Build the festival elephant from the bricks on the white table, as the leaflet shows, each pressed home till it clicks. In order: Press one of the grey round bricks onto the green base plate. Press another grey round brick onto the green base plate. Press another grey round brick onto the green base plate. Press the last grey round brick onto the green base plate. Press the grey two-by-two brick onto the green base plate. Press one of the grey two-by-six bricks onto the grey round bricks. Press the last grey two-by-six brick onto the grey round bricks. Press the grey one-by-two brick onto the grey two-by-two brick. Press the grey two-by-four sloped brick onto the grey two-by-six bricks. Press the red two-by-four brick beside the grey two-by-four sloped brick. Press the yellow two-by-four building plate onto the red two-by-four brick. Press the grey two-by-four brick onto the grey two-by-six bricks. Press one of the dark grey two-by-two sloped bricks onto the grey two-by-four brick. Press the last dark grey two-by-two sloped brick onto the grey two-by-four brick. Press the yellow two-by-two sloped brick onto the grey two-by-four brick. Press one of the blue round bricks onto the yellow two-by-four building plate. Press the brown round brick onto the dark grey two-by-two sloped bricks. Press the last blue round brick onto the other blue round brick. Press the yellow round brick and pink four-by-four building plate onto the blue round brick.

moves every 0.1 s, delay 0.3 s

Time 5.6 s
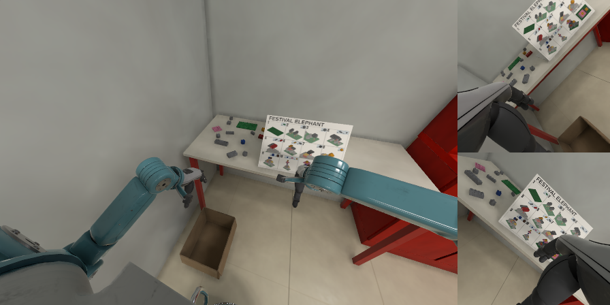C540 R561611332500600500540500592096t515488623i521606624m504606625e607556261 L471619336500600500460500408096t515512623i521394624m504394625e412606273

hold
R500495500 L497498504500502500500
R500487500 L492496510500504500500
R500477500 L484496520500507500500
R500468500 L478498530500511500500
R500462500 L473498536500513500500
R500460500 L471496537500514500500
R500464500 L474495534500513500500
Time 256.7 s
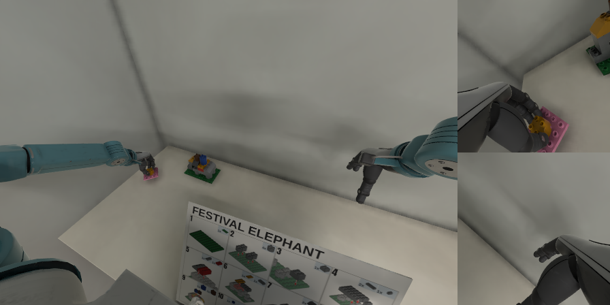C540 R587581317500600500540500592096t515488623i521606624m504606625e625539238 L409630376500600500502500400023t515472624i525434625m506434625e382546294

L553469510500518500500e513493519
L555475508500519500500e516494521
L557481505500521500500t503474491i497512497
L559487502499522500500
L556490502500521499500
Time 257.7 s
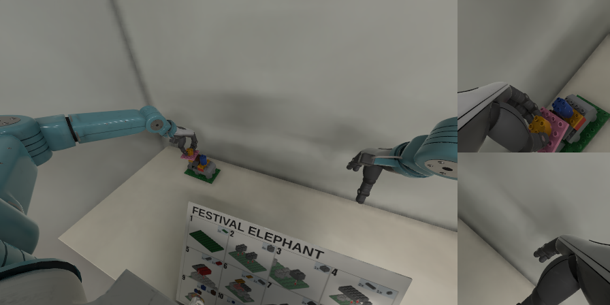C540 R587581317500600500540500592096t515488623i521606624m504606625e625539238 L462607382500600499440500420024t515472624i524433625m506434625e400544313

L506503500
L502501501501501500500
hold
L500500500500500500500
hold
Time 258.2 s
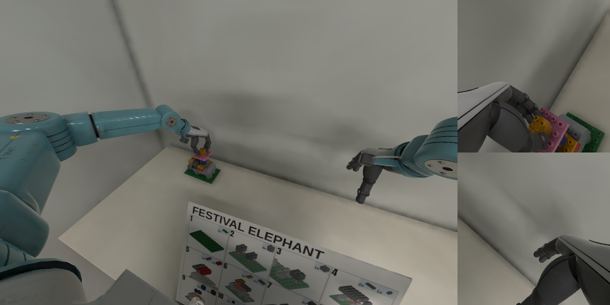C540 R587581317500600500540500592096t515488623i521606624m504606625e625539238 L471609383500600500431500428024t515472624i524433625m506434625e404545316

L499502500e500497500
L499504499
L499504499
L500504499
L500503500
L500503500
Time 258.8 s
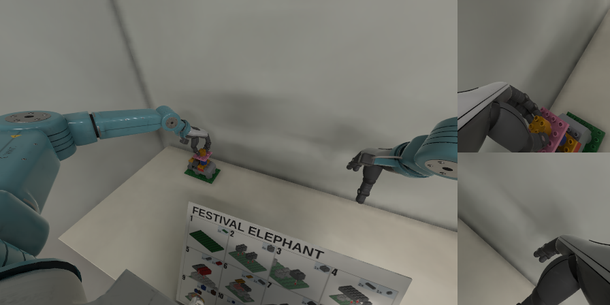C540 R587581317500600500540500592096t515488623i521606624m504606625e625539238 L471610382500600500431500428024t515472624i524433625m506434625e404545316

L500502501
L500502502
L501502500
hold
L500501498
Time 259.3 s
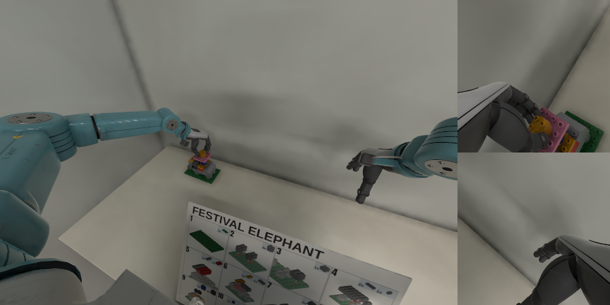C540 R587581317500600500540500592096t515488623i521606624m504606625e625539238 L471611383500600500431500428024t515472624i524433625m506434625e404546317

L499501498
L498501499
L498501501
L499501502
L501501502
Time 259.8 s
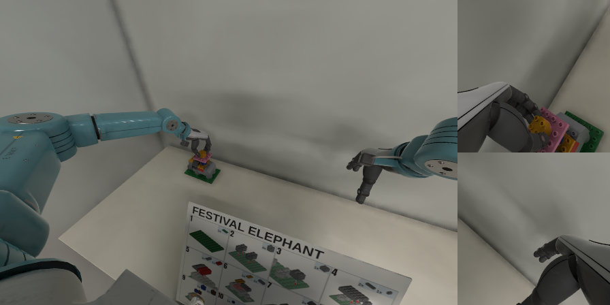C540 R587581317500600500540500592096t515488623i521606624m504606625e625539238 L471611382500600500431500428024t515472624i524433625m506434625e404546316

L501501501
L500502499
L500504499
L500507499
L500509499
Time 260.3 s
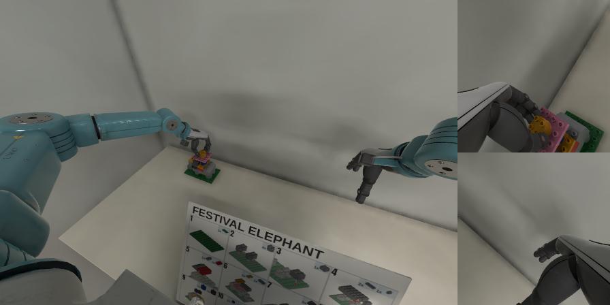C540 R587581317500600500540500592096t515488623i521606624m504606625e625539238 L471611383500600500431500428024t515472624i524433625m506434625e404546317

L500511500
L500510500
hold
Lt503473490i499512496m499513495
hold
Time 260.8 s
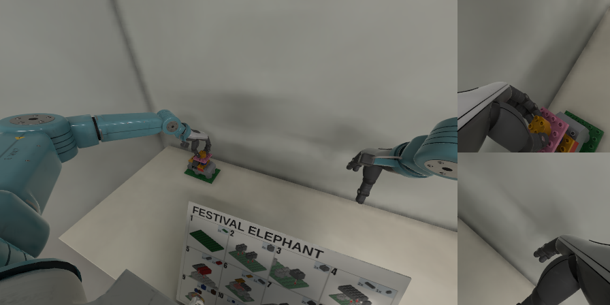C540 R587581317500600500540500592096t515488623i521606624m504606625e625539238 L471612383501600500431501428024t515473624i523434625m506434624e405546317

L500508499t502479493i499509497m499510496
L500505499t501493499i499503500m500504499
L500503499t500501500i499499500m501500500
L500501500t500501500i499499500m501499500
L500500500t500501500i500498500m501498500
Lt500502500i500498500m500498500
Lt500506500i500494500m500494500
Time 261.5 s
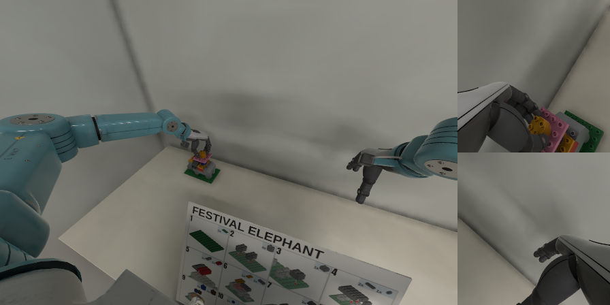C540 R587581317500600500540500592096t515488623i521606624m504606625e625539238 L471612383500600500431500428027t515475624i524432625m506433625e404546317

Lt500507500i500494500m500492500
Lt500504500m500495500
L500499500
L500496500
L500492500
L500487500
